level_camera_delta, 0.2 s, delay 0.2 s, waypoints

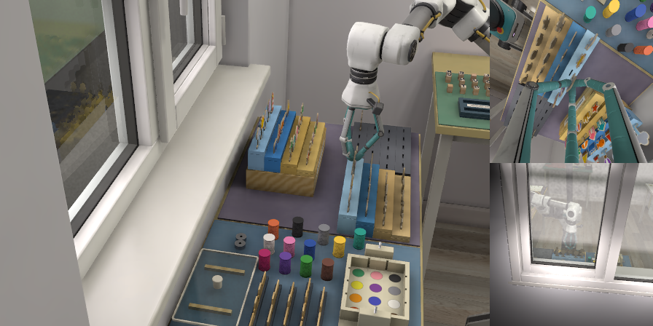R 263 811 1289, 0 100 0, -98 0 22, 0, tips 0 -6 199, 5 5 198, -4 5 198. Base. Camera 937, 0 54 84, 100 0 0

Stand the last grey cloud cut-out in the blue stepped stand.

R500530499498500501506t500513495i487490494m513490494 B500499500
